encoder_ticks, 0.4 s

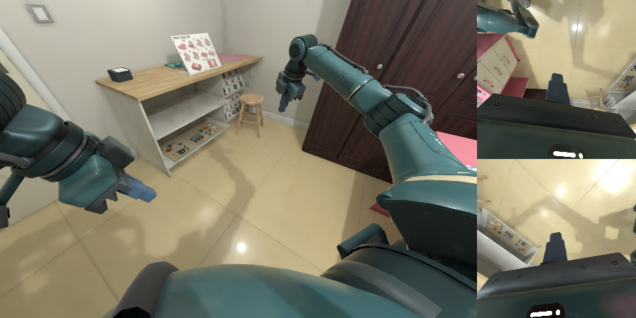R joints 86 55 -65 68 75 -96 107, 577 -445 911, 24 -4 -97, -96 11 -24, 0. L joints 84 34 -60 127 -84 93 17, 333 43 940, 10 -36 -93, 97 26 0, 0. Torso joints 248. Base. Head -25 42. Camera 105 -35 1183, 67 -31 -67, -42 -91 0
3028,2669,1306,2817,2896,956,3260,0,3006,2440,1368,3496,1094,3111,2247,0,248,0,0,2048,1763,2525

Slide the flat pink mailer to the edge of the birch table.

3028,2669,1306,2816,2896,956,3259,0,3006,2440,1368,3495,1093,3112,2246,0,248,25,-27,2057,1763,2525
